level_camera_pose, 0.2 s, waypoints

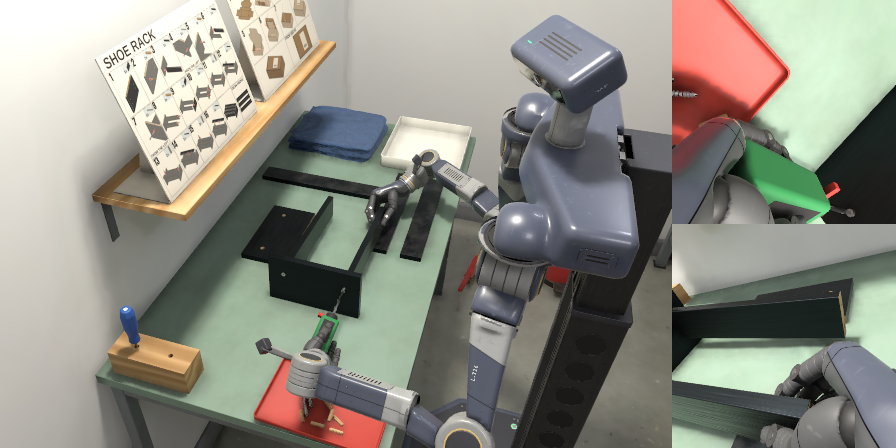R 126 1037 1332, -22 55 -80, -96 2 28, 9, tips 18 33 124, 22 57 124, 2 57 124, -13 57 122, -27 57 108. L -21 999 875, 34 6 94, 25 -97 -3, 35, tips 13 -24 124, 23 -73 125, 5 -74 125, -12 -67 122, -28 -68 109. Base. Camera 1093, 0 62 79, 100 0 0
R532759583478555420404502528009t500500500i500500500m500500500r500500500l500500500 L495750469534506594525403497035t500500500i500500500m500500500r500500500l500500500 B500500500

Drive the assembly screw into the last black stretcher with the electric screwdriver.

R531762581479555419404505528000t505550468i497475487m502486493r501491497l500499500 L496750471535505593526404495020t499454478i497531489m500518494
